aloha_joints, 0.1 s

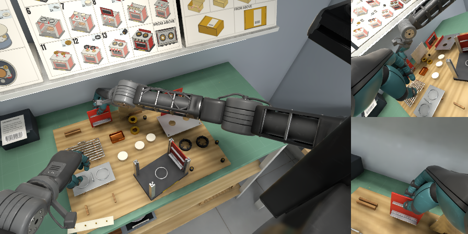R joints 56 -8 -60 42 19 -44 67, 710 115 98, 10 37 -92, 99 -11 7, 0, tips 15 39 124, 24 54 126, 6 54 125, -10 41 60. L joints 25 91 -46 132 68 -22 9, 435 251 210, 20 -17 -96, -74 62 -26, 15, tips 15 -32 124, 24 -62 125, 7 -62 125, -10 -40 66. Torso joints 539. Base. Camera 113 222 798, 48 -39 -79, -55 -83 9
[0.430, 1.584, -0.802, 2.312, 1.190, -0.383, 0.165, 0.16, 0.015, -0.032, 0.124, 0.024, -0.062, 0.125, 0.007, -0.062, 0.125, -0.010, -0.040, 0.066, 0.986, -0.131, -1.053, 0.729, 0.339, -0.766, 1.165, 0.00, 0.015, 0.039, 0.124, 0.024, 0.054, 0.126, 0.006, 0.054, 0.125, -0.010, 0.041, 0.060, 0.539, 0.000, 0.000, 0.000]

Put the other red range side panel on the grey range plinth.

[0.430, 1.583, -0.802, 2.311, 1.189, -0.384, 0.165, 0.16, 0.015, -0.031, 0.124, 0.024, -0.061, 0.126, 0.007, -0.062, 0.125, -0.010, -0.040, 0.066, 0.999, -0.112, -1.078, 0.763, 0.364, -0.787, 1.180, 0.00, 0.015, 0.042, 0.123, 0.023, 0.052, 0.125, 0.006, 0.053, 0.125, -0.010, 0.041, 0.060, 0.540, 0.000, 0.000, 0.000]
